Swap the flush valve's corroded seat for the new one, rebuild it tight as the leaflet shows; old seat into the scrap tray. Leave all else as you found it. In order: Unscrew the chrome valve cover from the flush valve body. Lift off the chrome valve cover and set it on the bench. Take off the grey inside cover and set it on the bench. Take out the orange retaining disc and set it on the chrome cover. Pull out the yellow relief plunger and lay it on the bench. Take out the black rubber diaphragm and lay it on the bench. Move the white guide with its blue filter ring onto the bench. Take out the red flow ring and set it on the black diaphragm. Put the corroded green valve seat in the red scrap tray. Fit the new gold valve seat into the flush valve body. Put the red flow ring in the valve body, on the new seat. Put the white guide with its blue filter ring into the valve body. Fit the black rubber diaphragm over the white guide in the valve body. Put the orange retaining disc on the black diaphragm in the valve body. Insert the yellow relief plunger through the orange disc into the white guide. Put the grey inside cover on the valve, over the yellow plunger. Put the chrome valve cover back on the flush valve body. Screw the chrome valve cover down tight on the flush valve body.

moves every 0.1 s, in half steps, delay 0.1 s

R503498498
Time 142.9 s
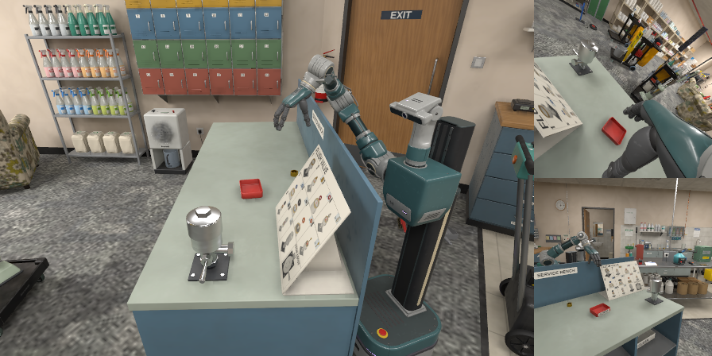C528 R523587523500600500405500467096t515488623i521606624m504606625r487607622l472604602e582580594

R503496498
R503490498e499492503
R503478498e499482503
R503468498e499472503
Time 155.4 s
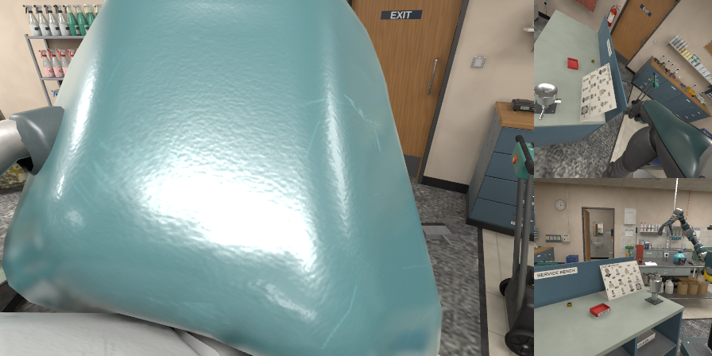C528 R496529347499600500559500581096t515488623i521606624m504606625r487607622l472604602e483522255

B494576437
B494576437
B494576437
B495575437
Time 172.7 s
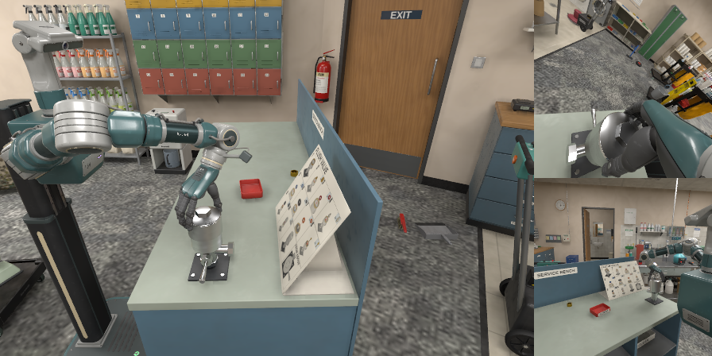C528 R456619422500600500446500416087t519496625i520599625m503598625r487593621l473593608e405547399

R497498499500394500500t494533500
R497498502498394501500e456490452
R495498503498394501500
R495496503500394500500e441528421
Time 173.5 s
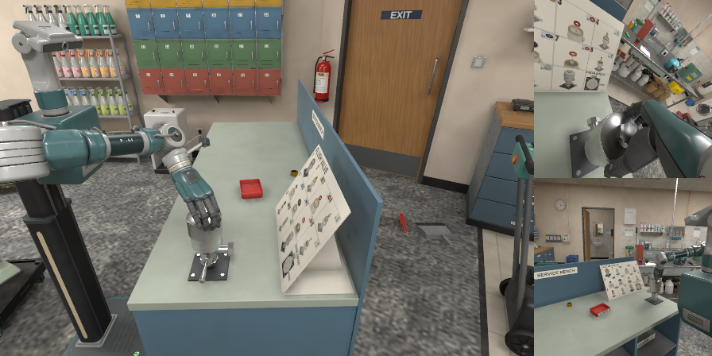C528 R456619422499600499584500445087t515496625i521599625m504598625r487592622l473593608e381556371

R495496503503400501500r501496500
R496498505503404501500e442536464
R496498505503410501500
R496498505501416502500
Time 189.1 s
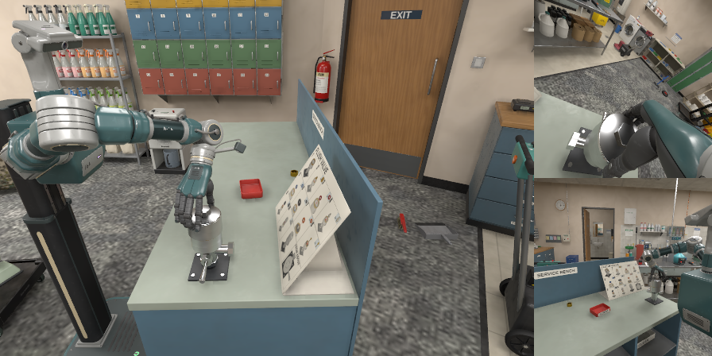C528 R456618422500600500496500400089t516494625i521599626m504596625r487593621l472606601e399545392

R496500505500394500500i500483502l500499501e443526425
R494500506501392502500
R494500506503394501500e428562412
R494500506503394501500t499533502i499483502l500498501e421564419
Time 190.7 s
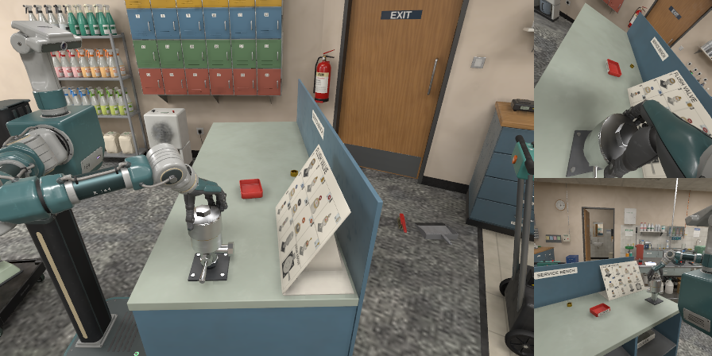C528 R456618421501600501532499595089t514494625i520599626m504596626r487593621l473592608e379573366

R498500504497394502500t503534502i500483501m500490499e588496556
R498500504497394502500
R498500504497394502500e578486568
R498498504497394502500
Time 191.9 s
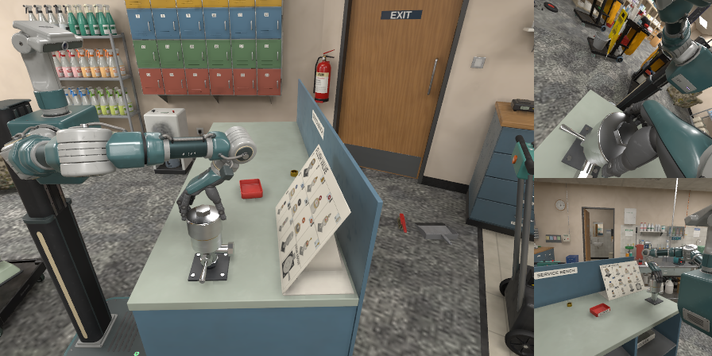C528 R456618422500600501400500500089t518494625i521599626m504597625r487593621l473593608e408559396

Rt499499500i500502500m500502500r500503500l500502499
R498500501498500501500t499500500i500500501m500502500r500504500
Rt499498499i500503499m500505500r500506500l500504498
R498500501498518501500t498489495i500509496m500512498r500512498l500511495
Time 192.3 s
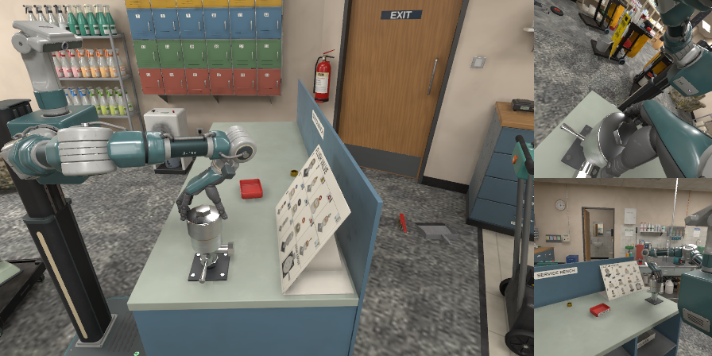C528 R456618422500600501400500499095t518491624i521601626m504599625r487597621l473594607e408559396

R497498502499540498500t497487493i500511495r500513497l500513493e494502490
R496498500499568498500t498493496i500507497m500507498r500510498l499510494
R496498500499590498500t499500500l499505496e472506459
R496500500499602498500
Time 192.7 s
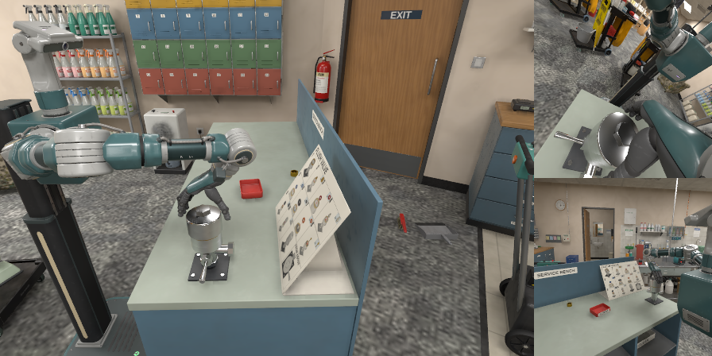C528 R456618422500600500407500536096t516480619i521611621m504611623r487611619l472607600e405560391

R495498503499606498500t500502501
R496498505501606497500l500501500
R496498505501606497500t499500500l500500501
R495498503502606499500
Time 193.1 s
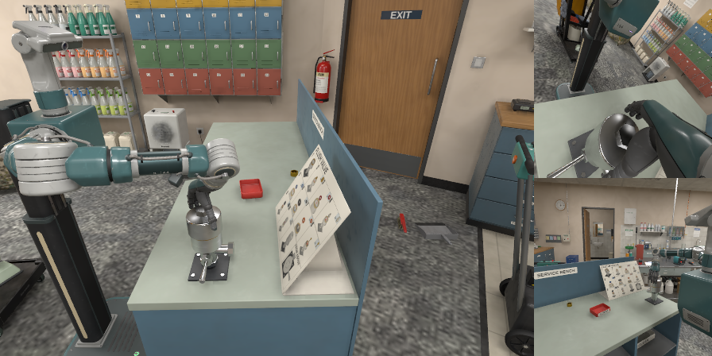C528 R456618422500600499459501591096t516483620i521611621m504611623r487612619l471610598e391562377

R497498502501606497500
R498498504501604497500
R498496504501602497500l500501499
R498498504501594497500
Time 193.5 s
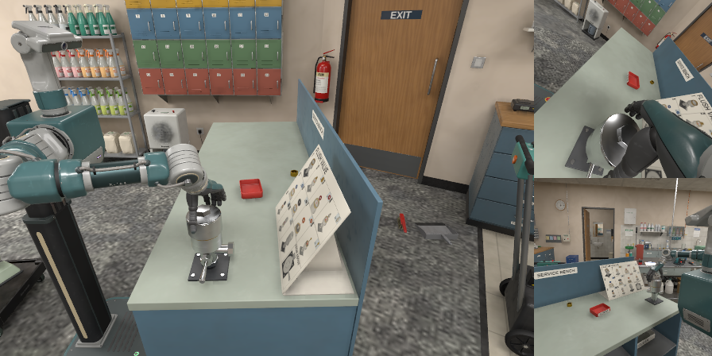C528 R456618422499600500535501594096t515482620i521611621m504611623r487612619l472609599e375563366

R498498504500586496500
R498498504498580497500l500503498
R498498504499576498500e483498494
R500498504501576497500e494512494
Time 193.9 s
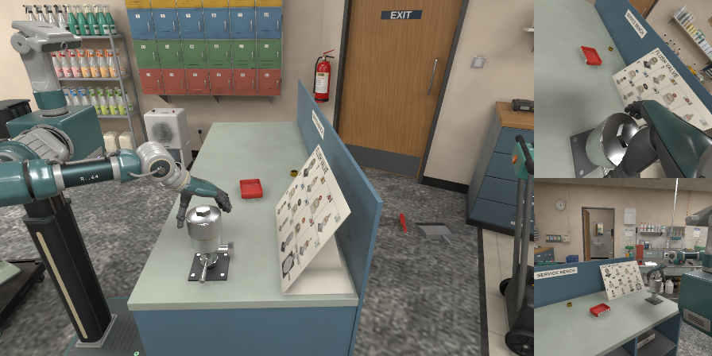C528 R456618422500600499584501555096t515482620i521611621m504611623r487612619l472609599e368562364

R499498503501578497500l499500500e512522500
R499498503499586498500l500499500e529522506
R501498502500594500500
R501498502502600499500
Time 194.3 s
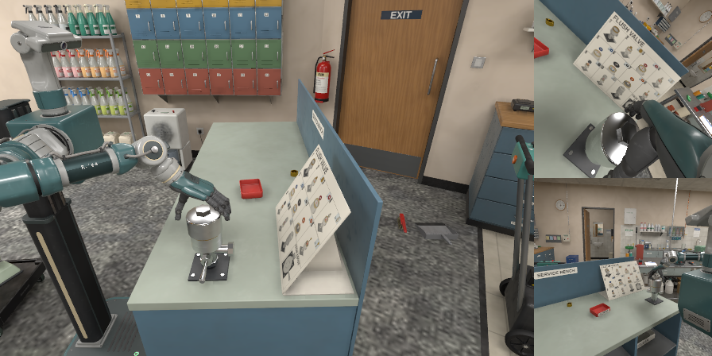C528 R456618422500600500600500497096t515482620i521611621m504611623r487612619l472609599e374565365

R499498503499604498500
R499498503497606499500l500500501
R501498502498606501500e581464569
R498500501498606501500e573466571
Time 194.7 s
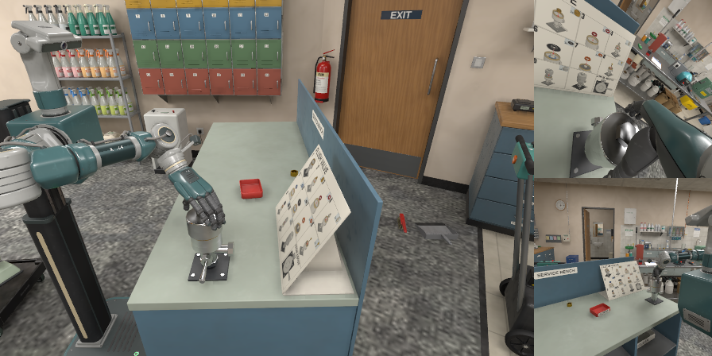C528 R456618422500600501570500428096t515482620i521611621m504611623r487612619l472610599e390558377

R498498501498606501500e566474570
R497500502499606503500e554468570
R497500502499606503500e546464573
R497498502498606501500e537466569
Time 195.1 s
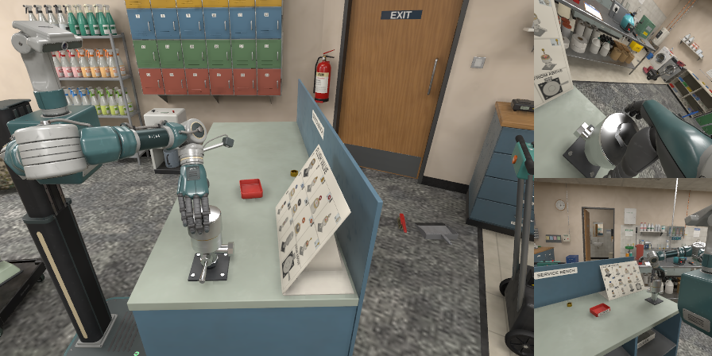C528 R456618422500600501498501400096t515482620i521611621m504611623r487612619l472609599e402551392

R497498502498602501500e532484555
R498496501500584500500e521490541
R498498501500560500500t500503502i500497502m500497502r500497502l500494504
R497498502500534500500t500506503i500495503m500495503r500495503l500493505e508500514
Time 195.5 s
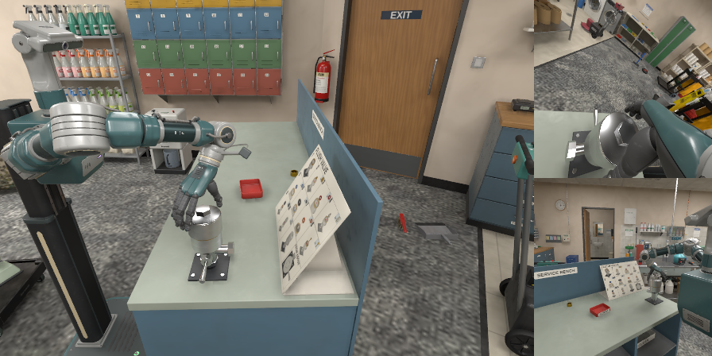C528 R457618422500600500436500423096t515482620i521611621m504611623r487612619l472609599e407548401

R497500502t500506503i500493503m500495502r500494502
R497498502500502500500t500507502i500493502m500494501r500494501
Rm500495500r500495500
Ri500497501m500495500r500495500
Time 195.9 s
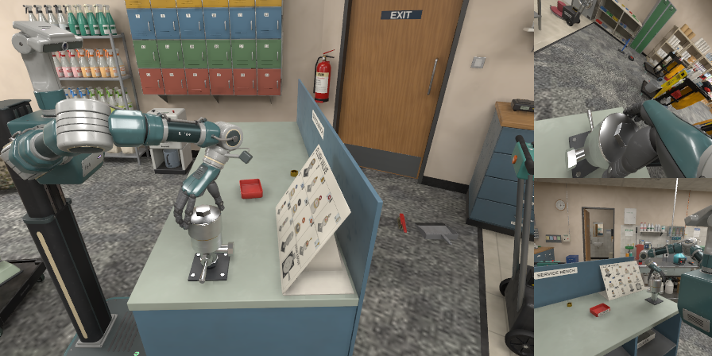C528 R456618422500600500428500431096t515490624i521603625m504604625r487604622l472602604e407548401

Rt500506500i500493500m500495500r500495500
Rt500507500i500494500m500495500r500495500
Rt500502501i500499500m500495500r500495500l500502499
Ri500502500m500495500r500495500l500504498
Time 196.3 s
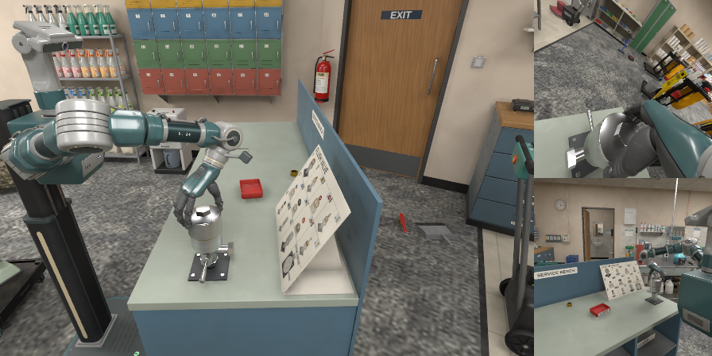C528 R456618422500600500428500430090t515494623i521599625m504598625r487598622l472602604e407548401

Rt500511501i500494501m500499500r500495500
R499498503t501526501i500487501m500496500l500499500
Rt501537499i500482501m500493500
R497498502500488500500t501538499i499480501m500490500l500498501
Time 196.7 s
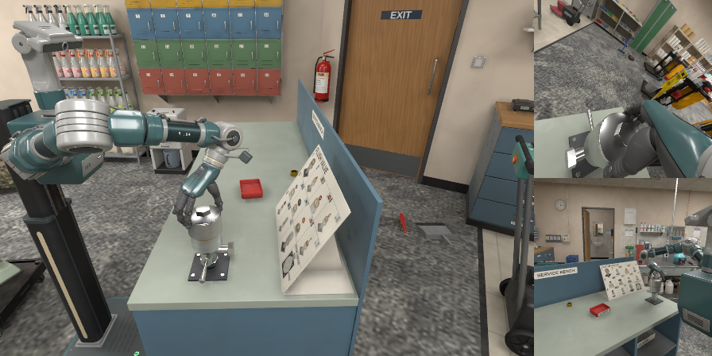C528 R457618422500600500428500430087t515496624i521598625m504598625r487592622l472603603e407548401

R496498500500470500500t501536499i499479502m500489500r500495500l500497502
R496498500500446500500l500497502
R496498500500422500500
R496498500500406500500t500536499r501497500e469480470
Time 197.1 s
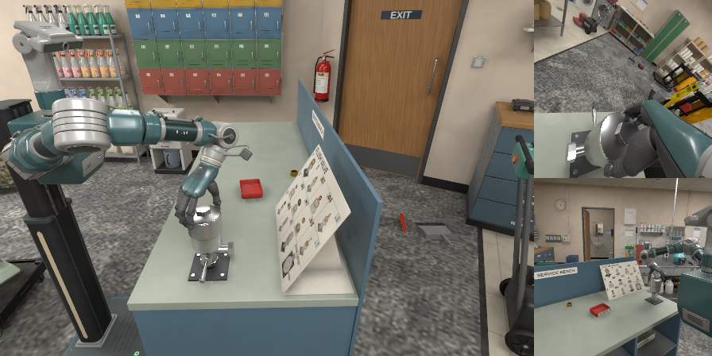C528 R456618422500600500452500413086t516497624i521598625m504598625r487591621l472597606e404546398

R498498501500402500500l500498501
R497498502500402500500
R497498502500402500500
R497498502500402500500l500498501e445530425
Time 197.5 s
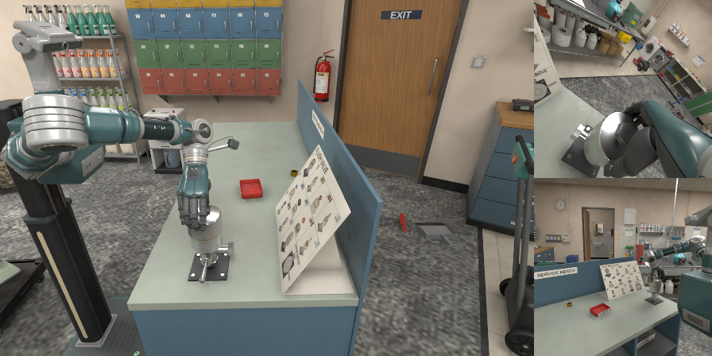C528 R456618422500600500521500402086t516497624i521598625m504598625r488591621l473595607e395545388

R498498504500402500500e441556414
R498496504500402500500
R498496504500400500500t498535499i499478502l500498501
R496498505500400500500
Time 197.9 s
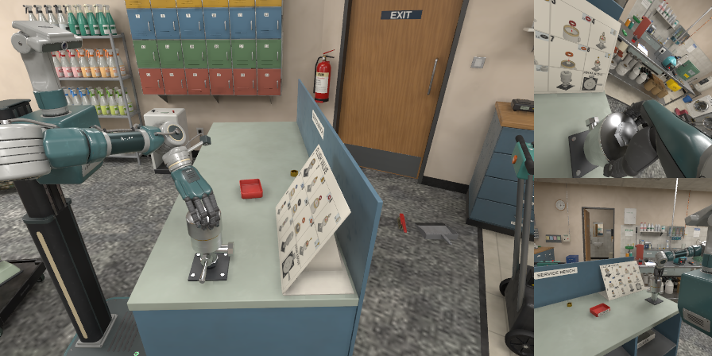C528 R456618422499600499581500441087t516497624i521599625m504598625r488592621l473593608e382555372

R496498505503402501500e429544449
R496498505503404501500r500495500l500501500
R496498505500408500500
R496498505501418502500
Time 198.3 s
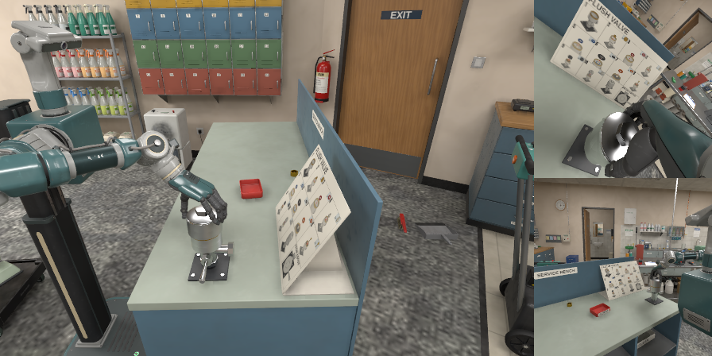C528 R456618421500600499600500509087t514497624i521599625m503599625r487592621l473591608e369563364

R498498504501432502500
R498498504503450501500
R498498504502474499500t502535499m502488500l500502499
hold
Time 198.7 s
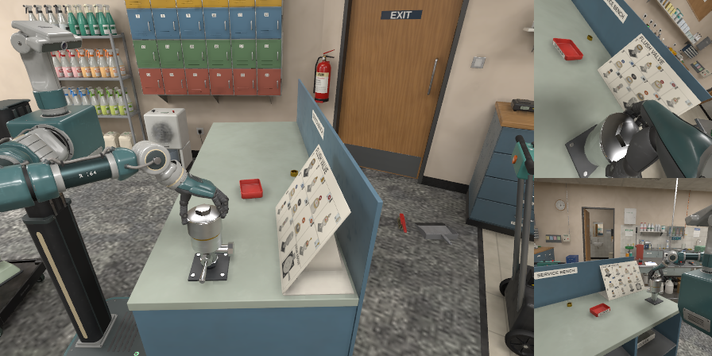C528 R456618422500600500586500551087t513497624i521598625m503598625r487592621l473591609e368566363

hold
R498490504e498492501
R496480505t504535499r501496501
R498466504
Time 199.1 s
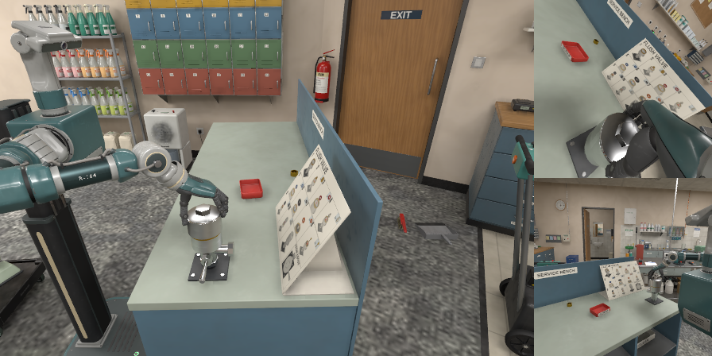C528 R456617422500600500585500552087t513497624i521598625m504598625r487592621l473590609e368565363

R497454502
R498438501
R502430503498502501500
R511444515498508501500
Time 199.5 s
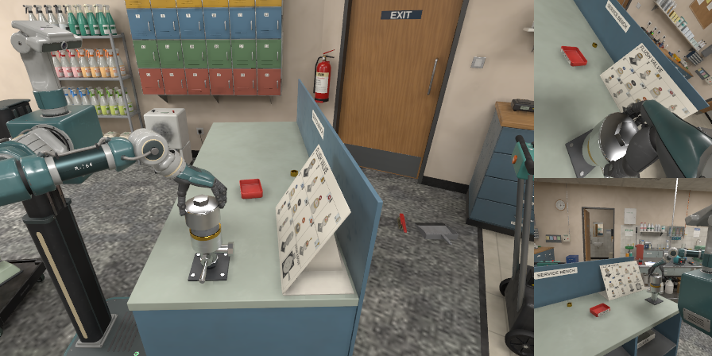C528 R456606422501600500586499552087t516497624i521598625m504598625r487592622l473590609e368562364

R519468526500516500500
R528486537500524500500e533466525
R538494545500528500500e542460533
R543500551499532498500e552460542
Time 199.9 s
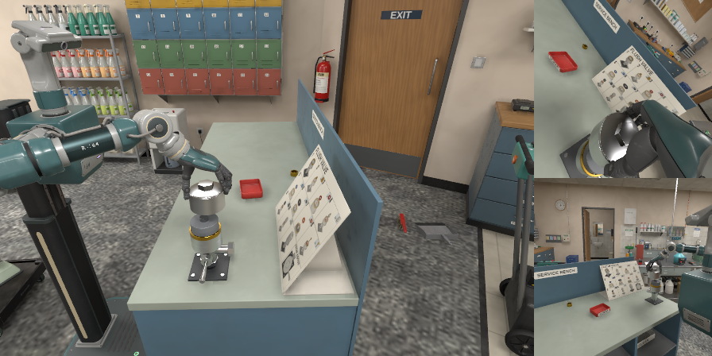C528 R462600427499600500592500540087t516497624i521598625m504598625r487592622l473590609e376555369

R544504553499536498500
R540512549499536498500
R534524543501536497500
R526540533502536499500
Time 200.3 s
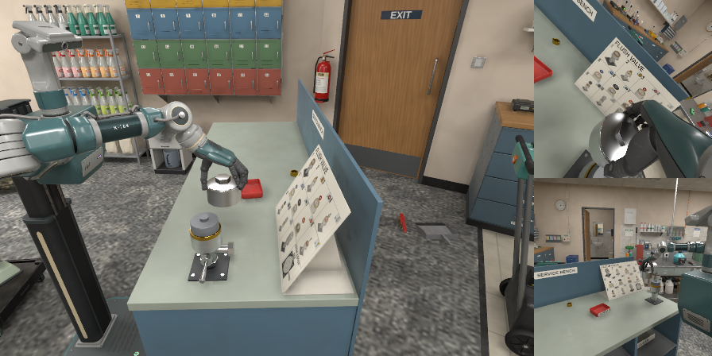C528 R471603438500600499599500515087t516497624i521598625m504598625r487592622l473590609e387548379

R520550527500536500500
R517560522499536498500e546498543
R515564522499538498500e544502544
R515566522502538499500t500535499i499478501m500489500e547512545
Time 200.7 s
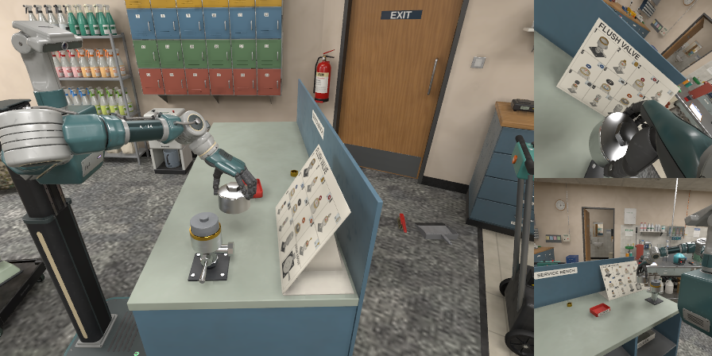C528 R476615443500600499599500488087t516497624i521598625m504598625r487592622l473591609e397548388

R515566522502536499500
R514566520499536498500e550542538
R514566520499536498500
R514564520500536500500
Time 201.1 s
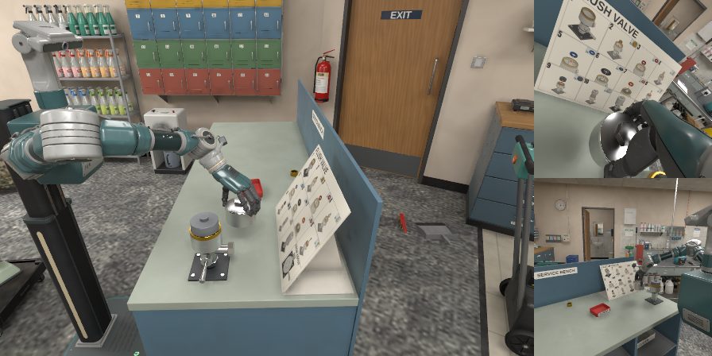C528 R480630447500600500592500461086t516497624i521598625m504598625r487591622l473591609e408555397

R514560520500534500500
R510552517500528500500
R508542514499522498500
R505528509499516498500
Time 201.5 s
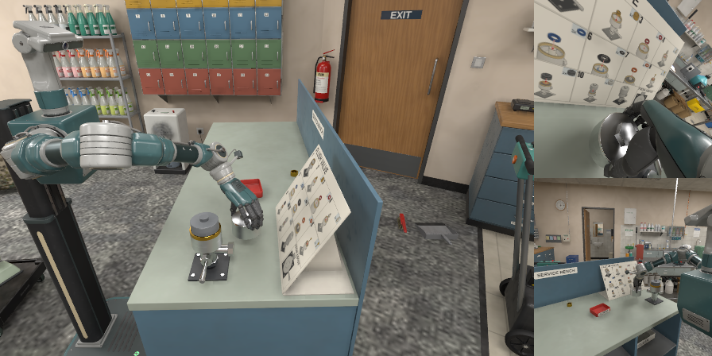C528 R483643451499600500580501441086t516497624i521598625m504598625r487591622l473591609e415562407

R501516506500510500500
hold
R498498504
hold
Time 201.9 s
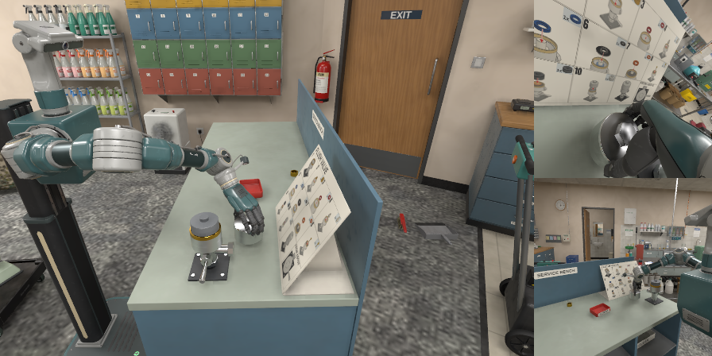C528 R484647451500600500576500436086t516497624i521598625m504598625r487591622l473591608e416564409

hold
R498504504
R497512502
R498516501498500501500
R498516501e508508514
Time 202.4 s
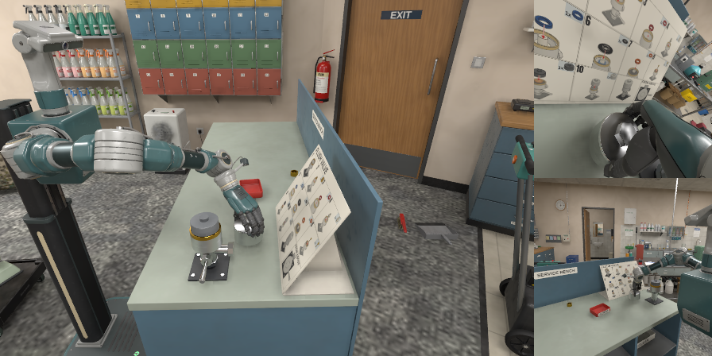C528 R484649451499600500577500436086t516497624i521598625m504598625r487591622l473592608e417566409

R498516504497500502500t499535499
R498514504t499526501i499484502m501492501r500498500l500501500
R497508502t500509501i500495501m500497500r500499500
Rt501500500i500501500m500501500r500501500
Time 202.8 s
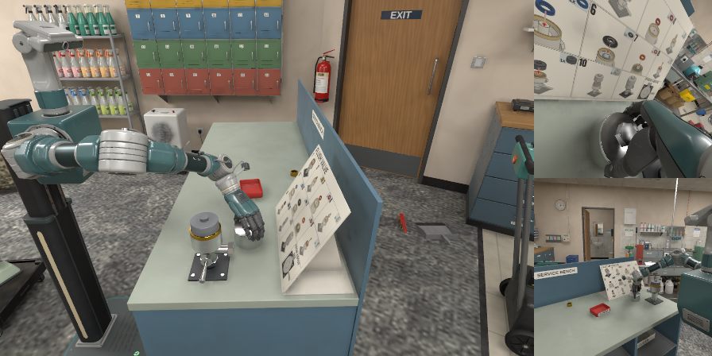C528 R484652452499600498577500436087t515496624i521598625m504598625r487592622l473592608e418567411

Rt501499500i500501500m500501500r500501500l500501500
Rt500499500i500502500m500502500r500502500l500502499
Rt500499500i500502500m500502500r500503500l500502499
Rt500495500i500504500m500505500r500508500l500506497
Rt500490497i500508497m500510498r500513498l499513494
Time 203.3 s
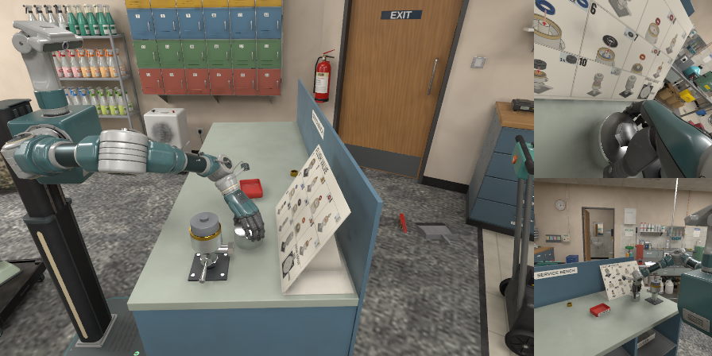C528 R484653452498600498577500436094t515493624i522602625m504601625r487595622l473592608e418567411

Rt500490496i499508496m500510497r500515497l499517491
Ri499506497
R498498501t500498499i500507497l499506496
hold
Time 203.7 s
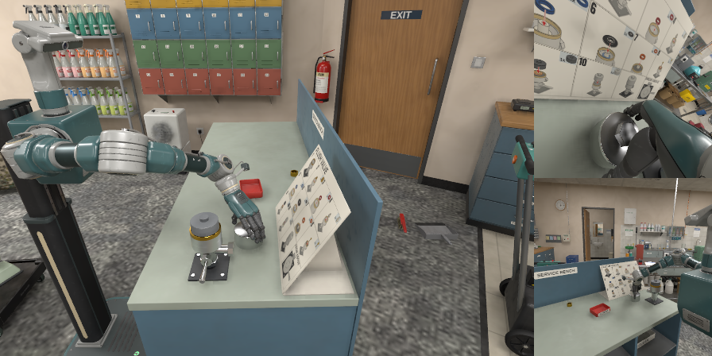C528 R484653451498600498577500436096t516483620i521608623m504611623r487611619l472608599e418567411

hold
hold
R497488502
R497474502
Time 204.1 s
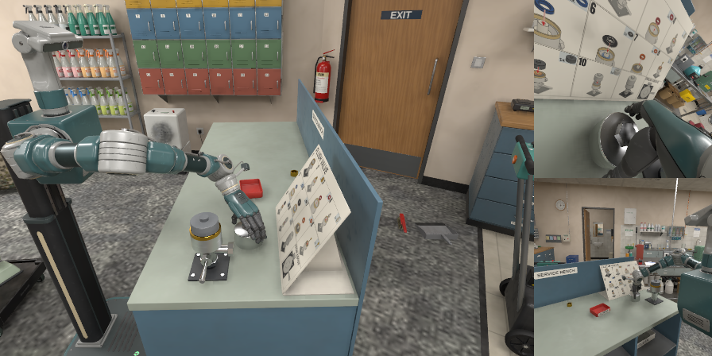C528 R484653451498600498577500436096t516483620i521611622m504612622r487611619l472609599e418566411

R498454501
R497440499t500503502i500492503m500498502r500497501l500497502
R493434495499500498500t500508504i500490504m500492503r500492502l500493505e486464487
R483436487t500511504m500489503r500490502l500492505e479460480
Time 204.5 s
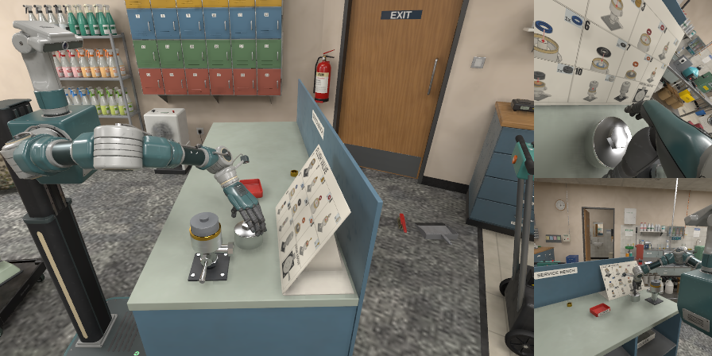C528 R484642451498600498577500436096t515484621i521606624m504611623r487610620l472607600e415560408

R468438468t500506502i500496500m500495501l500497502
R451440447i500498500m500495500l500499501
R441438437502500499500t499502501i500501500m500499500l500499501
R438438436t499507501i500500501m500498500
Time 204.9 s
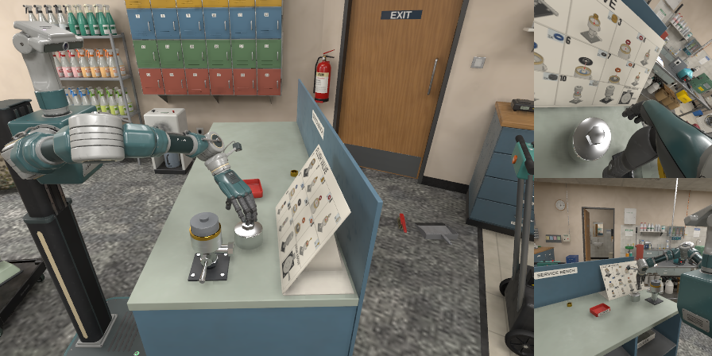C528 R476629443499600498577499436094t516492624i521600626m504601625r487601621l472602604e405553396

R438440436t500502500i500499500e431476429
R439442438t500502500i500498500m500498500l500499500e427480434
R444446442t500507502i500496501m500497500e430490439
R450454450500502500500t500513502i500493501m500496500e438500448
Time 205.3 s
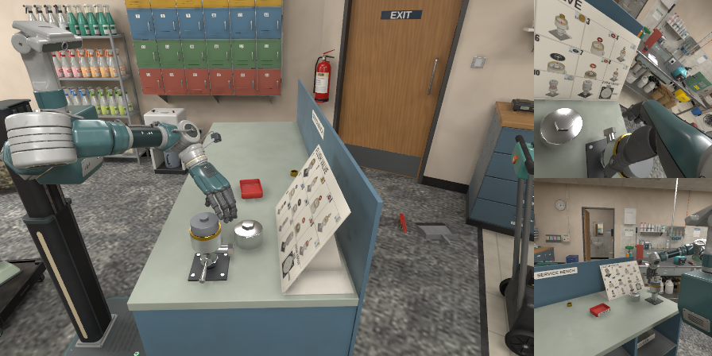C528 R463616429500600499577500436089t515495625i521599626m504600625r487601621l472600605e390549381

R464468465t500510502i500494501e454500464
R477482481t500504500i500498500e475504480
R492490493t500487497i500507498m500503500l501498501e489506488
Re495502496
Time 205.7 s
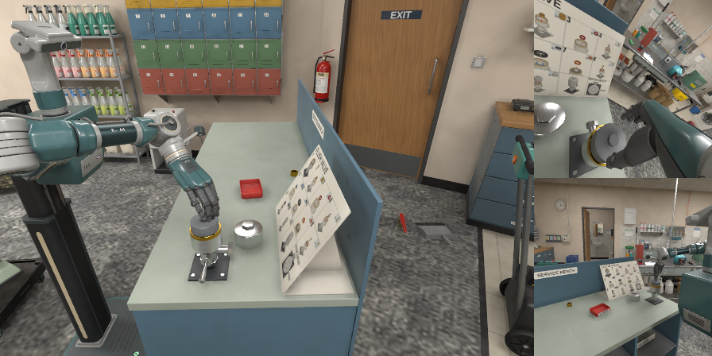C528 R456610422500600500576500435074t515506627i521593627m504596625r487601621l472600604e383549376

hold
hold
R497508502t500499500
R497518502
